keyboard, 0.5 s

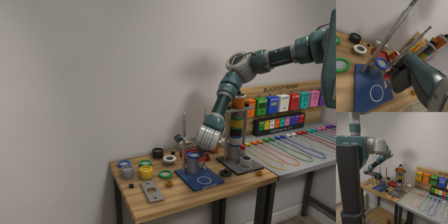R 137 480 962, 4 94 34, 13 -34 93, 0, tips 21 44 80, 17 51 125, 6 44 74, -10 40 66, -22 39 60. Base. Camera 595, 0 29 96, 100 1 0

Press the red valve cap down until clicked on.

> d2 r35 s7 j1 index 0 -1 0
